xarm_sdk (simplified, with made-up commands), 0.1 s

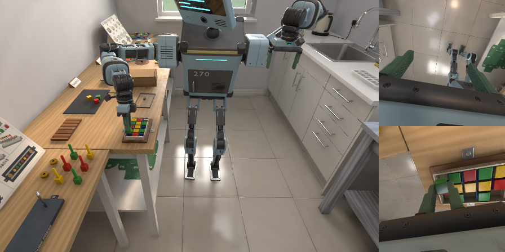R 554 -382 70, 19 0 -98, -98 -6 -19, 24. L 332 320 299, 0 0 -100, 0 -100 0, 110. Base. Camera 1331 -51 675, -80 -5 -60, -6 100 1
right.set_servo_cartesian([554.4, -382.3, 70.2, -169.2, -0.6, -86.7])
right.set_gripper_position(189)
left.set_servo_cartesian([331.8, 319.7, 299.1, -180.0, 0.0, 0.0])
left.set_gripper_position(850)
base.move(0.0, 0.0, 0.0)

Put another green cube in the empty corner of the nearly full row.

right.set_servo_cartesian([554.4, -383.3, 67.2, -169.2, -0.6, -86.7])
right.set_gripper_position(174)
left.set_servo_cartesian([332.0, 319.8, 299.0, -180.0, 0.0, 0.0])
base.move(0.3, -0.1, 0.0)
